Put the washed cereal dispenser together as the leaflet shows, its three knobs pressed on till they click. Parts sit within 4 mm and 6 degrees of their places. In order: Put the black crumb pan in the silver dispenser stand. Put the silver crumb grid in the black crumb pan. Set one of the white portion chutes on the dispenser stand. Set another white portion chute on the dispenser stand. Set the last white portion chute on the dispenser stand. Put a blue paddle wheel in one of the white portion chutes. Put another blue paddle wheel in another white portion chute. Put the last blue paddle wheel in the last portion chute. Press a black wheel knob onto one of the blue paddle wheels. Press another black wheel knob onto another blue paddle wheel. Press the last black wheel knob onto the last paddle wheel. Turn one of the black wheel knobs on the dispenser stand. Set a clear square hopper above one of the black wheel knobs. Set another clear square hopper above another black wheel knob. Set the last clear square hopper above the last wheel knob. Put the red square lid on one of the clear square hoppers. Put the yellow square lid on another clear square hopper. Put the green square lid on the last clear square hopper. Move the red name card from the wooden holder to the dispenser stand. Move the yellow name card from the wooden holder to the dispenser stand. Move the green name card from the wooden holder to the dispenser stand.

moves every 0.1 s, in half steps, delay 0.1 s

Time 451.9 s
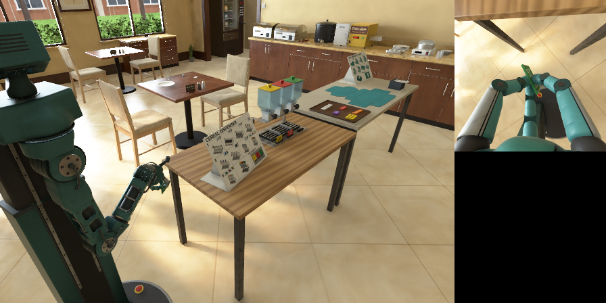C530 R416688501514588545529540413000t500494651i510506652m494503652e383676411

hold
hold
B500500500
B501500501
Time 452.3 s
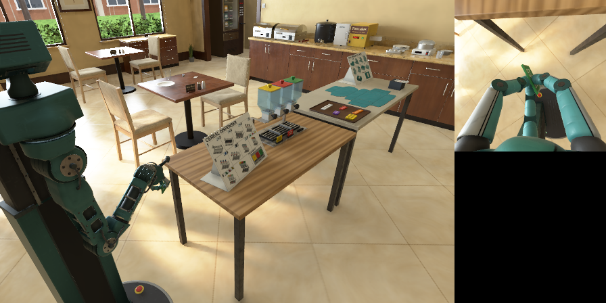C530 R416688502514588545530540413000t500494651i510506652m494503652e384676411

B503500503
B507500505
B511500507
B514500510
